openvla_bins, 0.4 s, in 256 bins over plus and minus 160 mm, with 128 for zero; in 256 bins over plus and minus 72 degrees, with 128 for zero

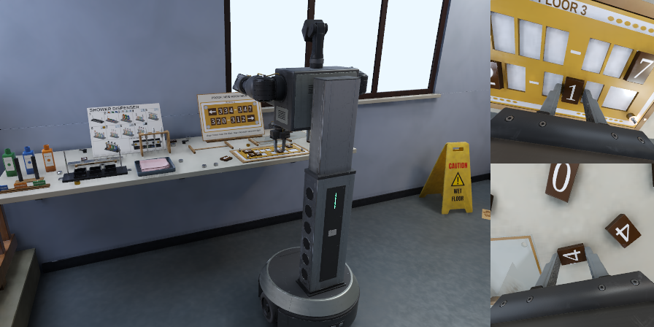R 431 -155 2271, 0 94 34, 51 29 -81, 47. L 204 -83 2059, 1 94 34, 93 -13 34, 41. Base. Camera 646, -1 -94 -34

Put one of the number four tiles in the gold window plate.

127 122 126 128 128 128 85 127 122 125 128 128 128 92 128 128 128
